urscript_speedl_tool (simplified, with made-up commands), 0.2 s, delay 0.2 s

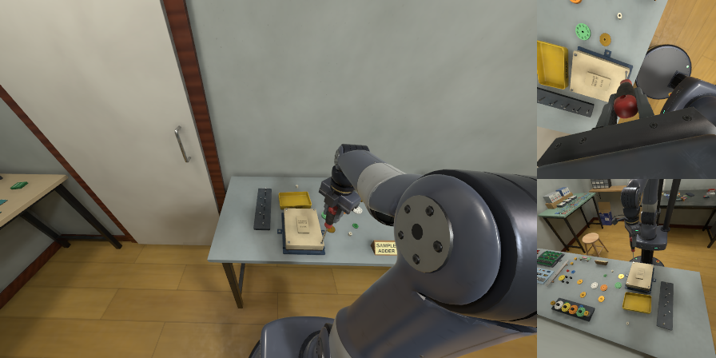R 210 472 380, 0 100 1, 57 1 -82, 31. Base. Camera 1505, 0 64 77, 100 0 0

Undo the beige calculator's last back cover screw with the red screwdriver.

speedl(in_tool([0.000, 0.000, 0.000, -0.01, -0.04, 2.07]), a=5)
rq_move(204)
set_base([0.000, 0.000, 0.00])
